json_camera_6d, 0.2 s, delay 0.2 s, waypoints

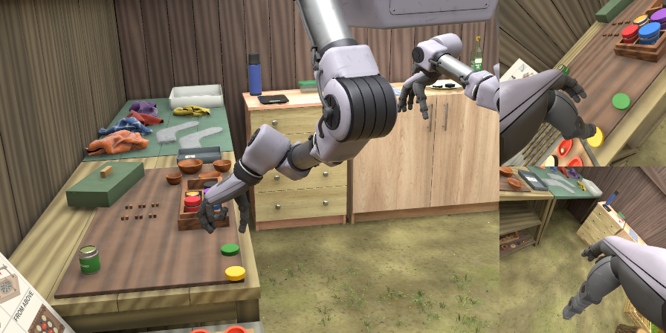R 497 -166 1567, 5 95 31, -32 -28 90, 96, tips 15 -12 123, 26 105 124, 5 106 125, -16 106 122, -40 102 103. L -52 135 1160, 5 95 31, 97 3 -24, 55, tips 15 -12 124, 24 -82 125, 5 -82 125, -11 -40 66, -27 -38 59. Base. Camera 600, -5 -95 -31
{"right": {"position": [0.497, -0.166, 1.567], "rotation": [-0.946, 0.147, -0.289, -0.320, -0.282, 0.904], "gripper": 0.096, "thumb": [0.015, -0.012, 0.123], "index": [0.026, 0.105, 0.124], "middle": [0.005, 0.106, 0.125], "ring": [-0.016, 0.106, 0.122], "little": [-0.040, 0.102, 0.103]}, "left": {"position": [-0.052, 0.135, 1.160], "rotation": [0.236, -0.317, 0.919, 0.971, 0.027, -0.239], "gripper": 0.055, "thumb": [0.015, -0.012, 0.124], "index": [0.024, -0.082, 0.125], "middle": [0.005, -0.082, 0.125], "ring": [-0.011, -0.040, 0.066], "little": [-0.027, -0.038, 0.059]}, "base": [0.000, 0.000, 0.000]}

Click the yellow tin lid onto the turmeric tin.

{"right": {"position": [0.497, -0.166, 1.567], "rotation": [-0.950, 0.143, -0.278, -0.308, -0.286, 0.907], "gripper": 0.096, "thumb": [0.015, -0.012, 0.123], "index": [0.026, 0.105, 0.124], "middle": [0.005, 0.106, 0.125], "ring": [-0.016, 0.106, 0.122], "little": [-0.040, 0.102, 0.103]}, "left": {"position": [-0.035, 0.186, 1.134], "rotation": [0.184, -0.318, 0.930, 0.982, 0.012, -0.190], "gripper": 0.055, "thumb": [0.015, -0.011, 0.124], "index": [0.024, -0.082, 0.125], "middle": [0.005, -0.082, 0.125], "ring": [-0.012, -0.041, 0.065], "little": [-0.027, -0.038, 0.059]}, "base": [0.000, 0.000, 0.000]}
